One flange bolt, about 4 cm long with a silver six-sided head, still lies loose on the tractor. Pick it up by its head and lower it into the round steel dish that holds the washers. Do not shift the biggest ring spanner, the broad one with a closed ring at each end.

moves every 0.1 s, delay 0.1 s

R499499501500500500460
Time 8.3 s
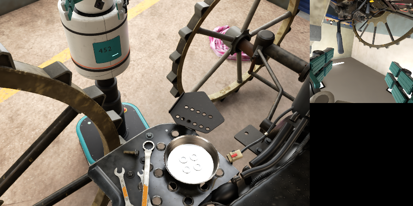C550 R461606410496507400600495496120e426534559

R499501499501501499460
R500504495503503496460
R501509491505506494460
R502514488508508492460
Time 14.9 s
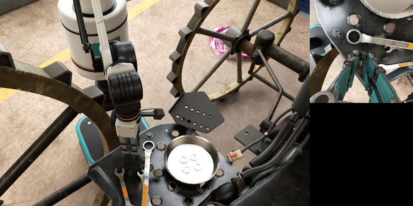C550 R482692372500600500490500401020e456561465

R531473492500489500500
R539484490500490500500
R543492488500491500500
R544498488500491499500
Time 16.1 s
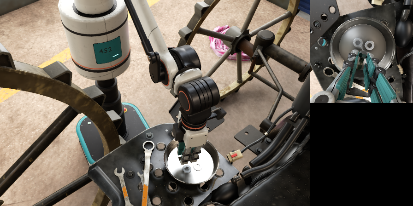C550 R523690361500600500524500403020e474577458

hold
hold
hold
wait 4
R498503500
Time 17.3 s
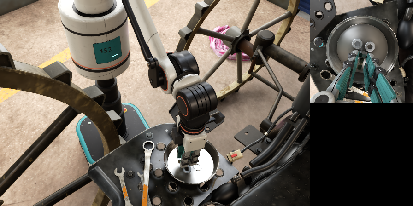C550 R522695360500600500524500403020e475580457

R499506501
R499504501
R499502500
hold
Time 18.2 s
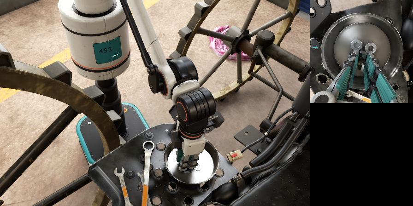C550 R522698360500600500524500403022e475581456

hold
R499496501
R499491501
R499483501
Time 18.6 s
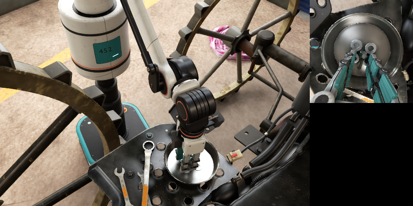C550 R523697360500600500524500403031e475580457

R499474501
R498467501496500498519
R498463501491500496500
R498463502488500494500
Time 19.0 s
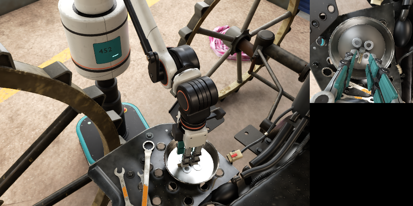C550 R522686360502600495524495403036e472571463

R499467502487500493500
R498474502487500494500
R498482502489500495500
R499488502492500496500
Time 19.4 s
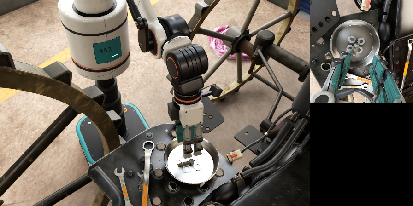C550 R522673361511597477523475406050e467559473

R498492502494500497500
R498495502496500498500
hold
hold
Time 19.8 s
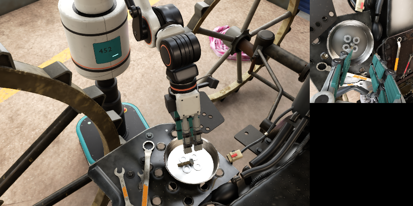C550 R522670362514594469521467408050e466556475

hold
hold
hold
hold
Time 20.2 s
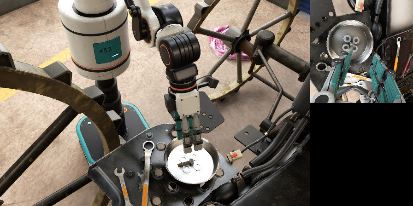C550 R522670362514594469521467408050e466556475

hold
hold
hold
hold
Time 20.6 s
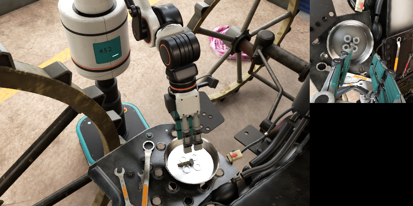C550 R522670362514594469521467408050e466556475

hold
hold
hold
hold
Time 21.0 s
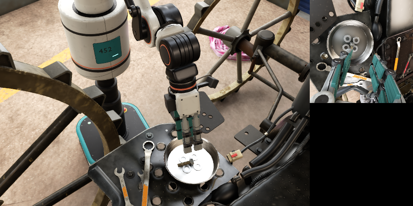C550 R522670362514594469521467408050e466556475

done
